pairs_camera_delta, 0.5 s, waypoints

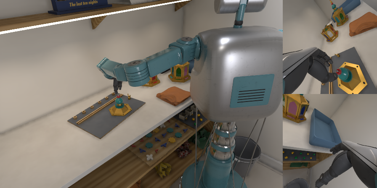R 694 -183 1432, 6 87 50, -8 -49 87, 96, tips 15 -12 123, 21 106 124, 4 106 125. L -143 -26 1223, 3 87 50, -22 49 -84, 34, tips 15 -22 124, 21 -71 125, 4 -72 125. Base. Camera 733, -6 -87 -50

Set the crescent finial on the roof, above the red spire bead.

R: position x=+0 y=+0 z=+0 rotation rx=+0.0 ry=+0.0 rz=-0.1 | L: position x=+8 y=-24 z=+11 rotation rx=-0.8 ry=-18.7 rz=-10.6 grip=+1 thumb thumb_x=+0 thumb_y=+0 thumb_z=+0 index index_x=+0 index_y=+0 index_z=+0 middle middle_x=+0 middle_y=+0 middle_z=+0 | base forward=+0 left=+0 turn_left=-0.1
